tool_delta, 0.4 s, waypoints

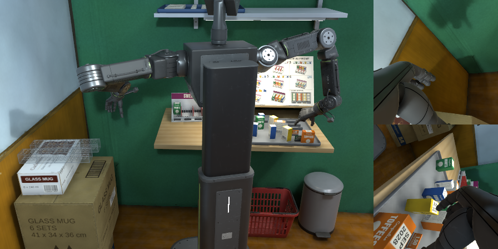R 597 692 1585, 7 85 52, -99 2 11, 48, tips 13 -2 105, 12 80 105, 5 36 62, -8 34 55, -18 33 50. L -351 620 1573, 0 100 0, 60 0 -80, 81, tips 13 10 103, 18 -89 104, 3 -90 105, -11 -90 102, -24 -88 86. Base. Camera 802, 0 40 92, 100 0 0

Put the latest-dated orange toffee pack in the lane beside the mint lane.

R518471509498504501499t500500500i500500500m500500499r500500500l500500500 L500501500500500500500 B500500500
